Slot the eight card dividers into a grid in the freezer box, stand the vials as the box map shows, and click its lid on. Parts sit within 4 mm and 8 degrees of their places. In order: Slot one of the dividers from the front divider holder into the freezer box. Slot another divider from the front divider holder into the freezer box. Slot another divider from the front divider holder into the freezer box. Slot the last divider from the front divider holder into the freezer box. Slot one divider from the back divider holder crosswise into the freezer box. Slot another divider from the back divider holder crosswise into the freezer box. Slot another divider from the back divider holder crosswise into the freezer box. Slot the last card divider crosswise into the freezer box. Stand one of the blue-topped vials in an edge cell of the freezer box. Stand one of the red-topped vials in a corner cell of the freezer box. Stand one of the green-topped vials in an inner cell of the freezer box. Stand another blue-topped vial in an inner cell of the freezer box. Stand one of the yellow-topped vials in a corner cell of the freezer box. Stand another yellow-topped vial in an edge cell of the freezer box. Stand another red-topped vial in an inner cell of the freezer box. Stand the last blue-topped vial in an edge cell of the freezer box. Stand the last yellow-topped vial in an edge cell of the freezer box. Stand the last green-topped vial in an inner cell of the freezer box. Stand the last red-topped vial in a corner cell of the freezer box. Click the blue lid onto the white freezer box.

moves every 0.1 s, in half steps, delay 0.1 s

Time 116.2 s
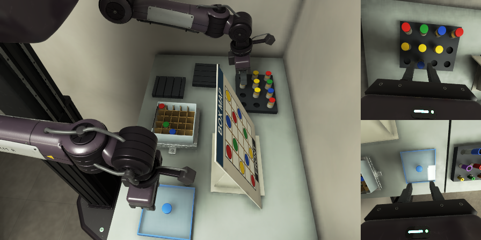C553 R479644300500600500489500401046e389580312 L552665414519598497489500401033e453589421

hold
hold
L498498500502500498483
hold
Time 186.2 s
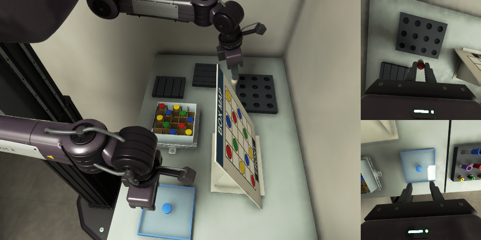C553 R479644300500600500489500401046e389580312 L538650404521598500501500400020e443590428

L405500451500510502500
L406502447500510500500
L410502446500508500500
L417500447498508500500
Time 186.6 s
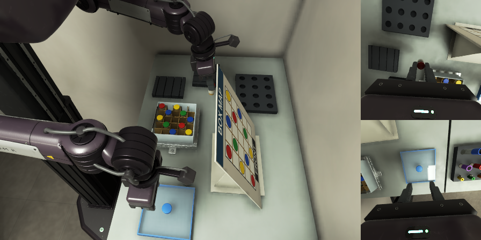C553 R479644300500600500489500401046e389580312 L518650393520598499494500400020e429588435

L427500448498508500500
L446500459
L465500473500504500500
L485500487
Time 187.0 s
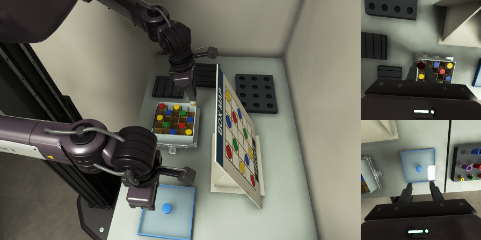C553 R479644300500600500489500401046e390580312 L504650383520598497489500401020e427585444

L495500497
hold
hold
L498498500
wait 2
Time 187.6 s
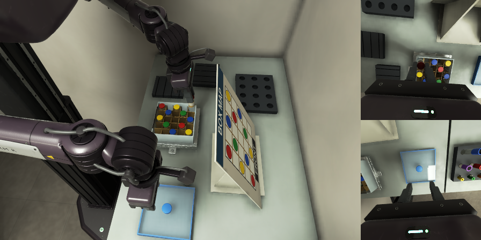C553 R479644300500600500489500401046e389580312 L503650382520598497488500401020e427584445

hold
hold
hold
L500500500
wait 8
L498506500
L496516501500498502500
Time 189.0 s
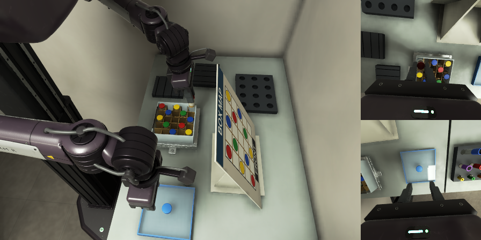C553 R479644300500600500489500401046e389580312 L503650382520598497488500401020e427585445

L496518501
L498518500e516500509
L498522500e519498510
L498528500e511500504
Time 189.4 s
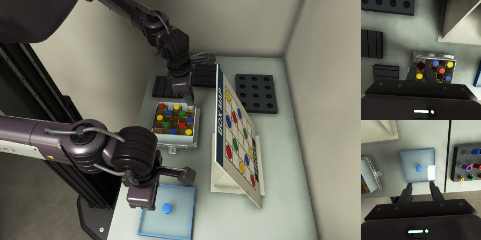C553 R479644300500600500489500401046e389580312 L503654382519598498489500401020e429585446

L498530498e508500500
L498526500e508500500
L498514500e504500501
L498504500e502502502
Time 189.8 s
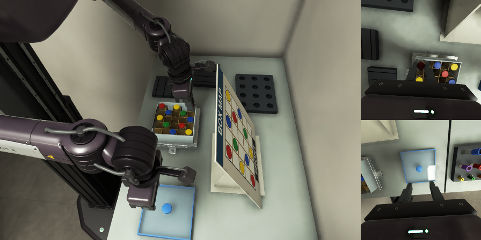C553 R479644300500600500489500401046e389580312 L503661382519598498489500401020e432585446

Le500502500
hold
L498500498500500500510
L498500498500500500507
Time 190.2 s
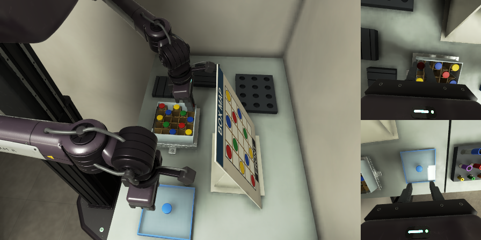C553 R479644300500600500489500401046e389580312 L503661382519598498489500401020e432585446

hold
hold
hold
hold
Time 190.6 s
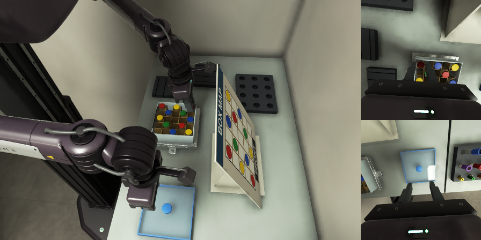C553 R479644300500600500489500401046e389580312 L503661382519598498489500401027e432585446

L498498500
L498478502
L501456504500500498500
L508442517501500496500
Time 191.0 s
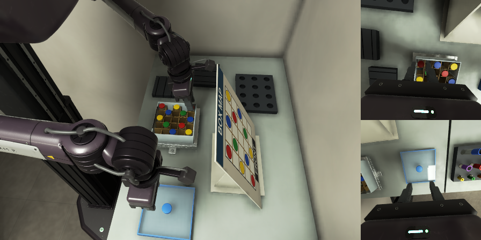C553 R479644300500600500489500401046e389580312 L503658382519598498489500401027e431585446

L518436535501500494500
L530434555498500490500
L537436568497500486524
L541438573499498484500
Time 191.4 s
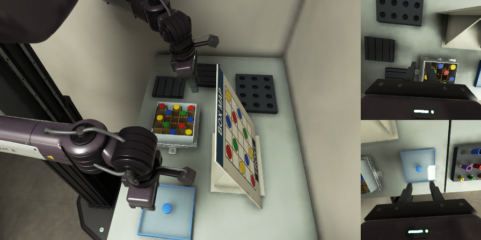C553 R479644300500600500489500401046e389580312 L508644391525597497489500401027e424583447

L543438573499498486500
L539444567499500488500
L531452559499500488500
L522466542500498490500
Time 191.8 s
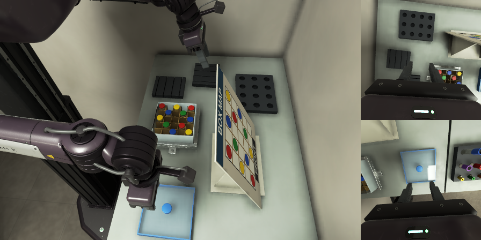C553 R479644301500600500489500401046e390580312 L517631407535594495489499401050e415584438

L511478524
L505490513502500498500
L501496504
hold
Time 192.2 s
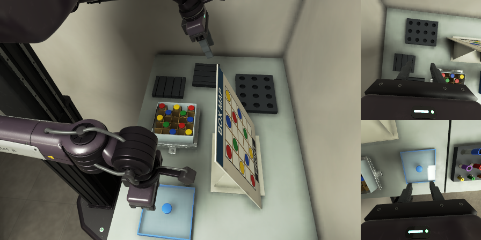C553 R479644300500600500489500401046e390580312 L520628412538592496489500401051e413585431

hold
hold
R504516501
R513534501
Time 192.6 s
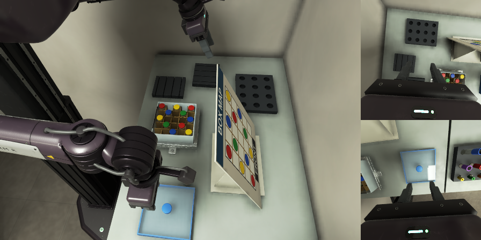C553 R479644300500600500489500401046e389580312 L520627412538592496489500401051e413585432

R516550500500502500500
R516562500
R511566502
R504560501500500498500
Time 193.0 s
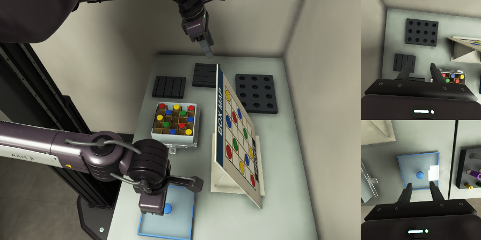C553 R483657301499600500488500401046e394583311 L520628412538592496489500401051e413585432

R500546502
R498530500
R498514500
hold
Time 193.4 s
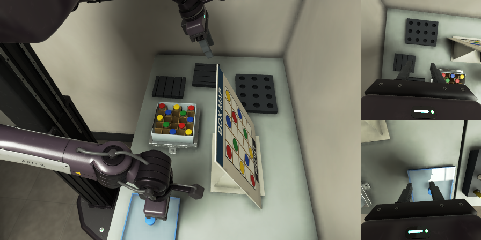C553 R483666301500600500488500401046e397584310 L520627412538592496489500401051e413585432

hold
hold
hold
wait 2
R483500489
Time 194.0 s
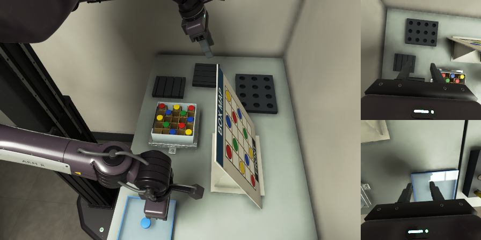C553 R483666301500600500488500401046e397584310 L520628412538592496489500401051e413585432

R468500476
R456500467
R451498462
R456498469498502500500
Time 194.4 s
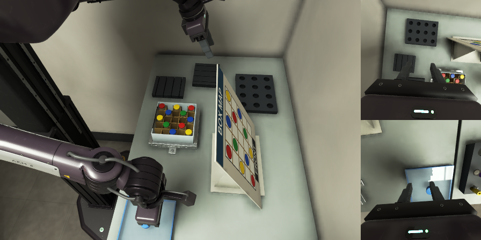C553 R477666297500600500488500401046e393582313 L520628412538592496489500401051e413585432

R471500480
R486500491500500500500
R495500497
hold
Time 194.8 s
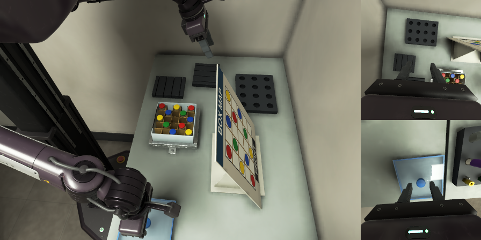C553 R471666292500600500487500401046e389580316 L520627412538592496489500401051e413585432

hold
hold
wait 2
R498512500
R498524500
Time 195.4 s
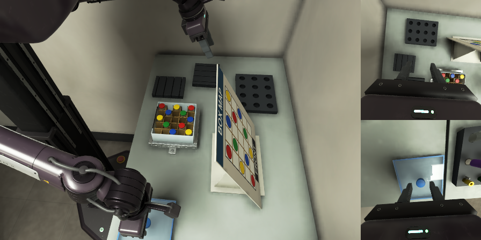C553 R471666292500600500487500401046e389580316 L520628412538592496489500401051e413585432

R498528500500498500500
R498524500
R498512500
hold
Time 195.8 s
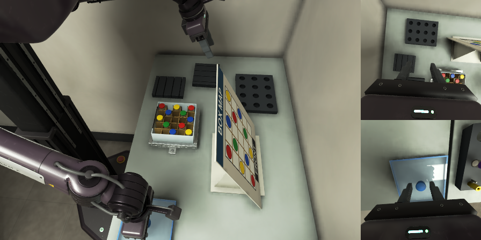C553 R471672292500600500488500401046e391581314 L520628412538592496489500401051e413585432

hold
R498500500500500500474
hold
hold
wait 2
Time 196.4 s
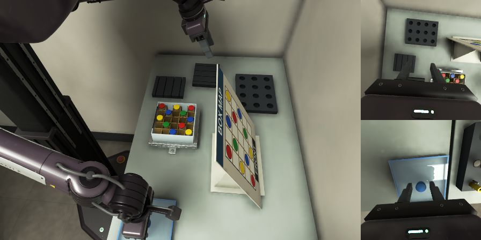C553 R471672292500600500488500401045e391581314 L520628412538592496489500401051e413585432

hold
hold
hold
R498498500500500500491
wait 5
R498480498
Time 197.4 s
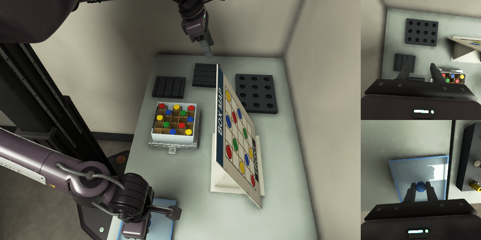C553 R471672292500600500488500401026e391581314 L520628412538592496489500401051e413585432

R498456500
R499434504
R501422514
R510436547
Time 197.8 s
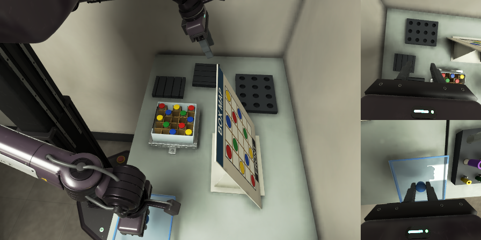C553 R471661292500600500488500401026e389579316 L520627411538592496489500401051e413585432

R518460580
R521482598
R523496604
R523500605
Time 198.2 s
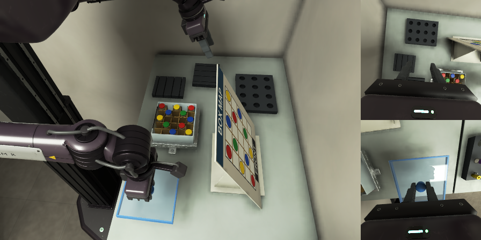C553 R475654310500600499488499401026e387578305 L520627412538592496489500401051e413585432

R524500607
R524500607
R522500608
R522500608
